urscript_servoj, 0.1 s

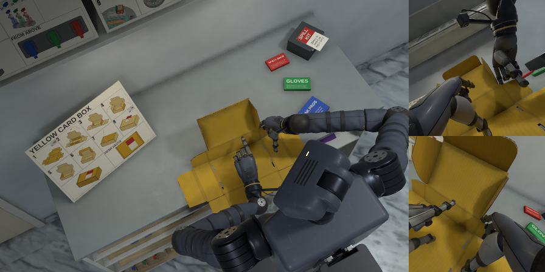R joints 39 47 -72 112 31 -54 70, 457 -111 907, -13 28 -95, 99 11 -11, 73, tips 15 -12 123, 15 108 122, 6 43 75, -10 40 66, -21 39 60. L joints 28 23 -97 94 -71 -76 116, 446 -15 911, 79 -24 -56, -56 6 -82, 72, tips 14 12 121, 15 -106 124, 6 -44 75, -10 -40 66, -21 -39 59. Torso joints 831. Base. Camera -132 301 2530, 40 -11 -91, -45 -89 -9
servoj([0.6745, 0.8219, -1.2487, 1.9483, 0.5337, -0.9417, 1.2132]) # right
rq_move(61) # right
set_thumb([0.015, -0.012, 0.123]) # right
set_index([0.015, 0.108, 0.122]) # right
set_middle([0.006, 0.043, 0.075]) # right
set_ring([-0.010, 0.040, 0.066]) # right
set_little([-0.021, 0.039, 0.060]) # right
servoj([0.4955, 0.4042, -1.6947, 1.6419, -1.2378, -1.3251, 2.0300]) # left
rq_move(64) # left
set_thumb([0.014, 0.012, 0.121]) # left
set_index([0.015, -0.106, 0.124]) # left
set_middle([0.006, -0.044, 0.075]) # left
set_ring([-0.010, -0.040, 0.066]) # left
set_little([-0.021, -0.039, 0.059]) # left
set_torso([0.831])
set_base([0.000, 0.000, 0.0000])

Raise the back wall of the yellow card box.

servoj([0.6757, 0.8241, -1.2490, 1.9487, 0.5414, -0.9431, 1.2094]) # right
rq_move(66) # right
set_thumb([0.015, -0.012, 0.122]) # right
set_index([0.015, 0.103, 0.124]) # right
set_middle([0.006, 0.044, 0.075]) # right
set_little([-0.021, 0.039, 0.059]) # right
servoj([0.4915, 0.3762, -1.6981, 1.5655, -1.2719, -1.3349, 2.0770]) # left
rq_move(54) # left
set_thumb([0.018, 0.016, 0.120]) # left
set_torso([0.830])
set_base([0.000, 0.000, -0.0001])
